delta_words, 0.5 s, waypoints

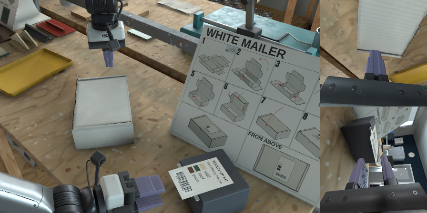R -12 525 394, 94 10 34, 10 -99 4, 30. L -144 451 782, 0 100 0, -99 0 -15, 0. Base. Camera 604, 0 62 79, 100 0 0

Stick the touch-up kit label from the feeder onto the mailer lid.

R right 43 down 1 away 16 L away 1 B500500500
